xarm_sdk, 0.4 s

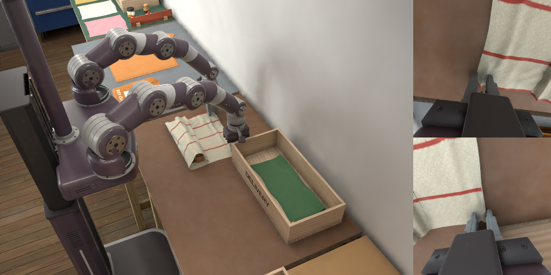R 547 -3 814, 0 0 -100, 100 0 0, 21. L 553 277 814, 1 0 -100, -100 0 -1, 21. Base. Camera 67 -1070 1923, 24 71 -66, 93 -37 -6
right.set_servo_cartesian([546.9, -3.3, 813.5, 179.9, -0.1, 90.2])
right.set_gripper_position(193)
left.set_servo_cartesian([552.8, 276.7, 813.5, -179.7, 0.2, -90.0])
left.set_gripper_position(191)
base.move(0.0, 0.0, 0.0)

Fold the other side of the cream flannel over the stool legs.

right.set_servo_cartesian([540.8, -2.8, 810.6, 179.8, 0.0, 90.2])
right.set_gripper_position(112)
left.set_servo_cartesian([546.4, 276.9, 810.4, -180.2, -0.1, -90.0])
left.set_gripper_position(109)
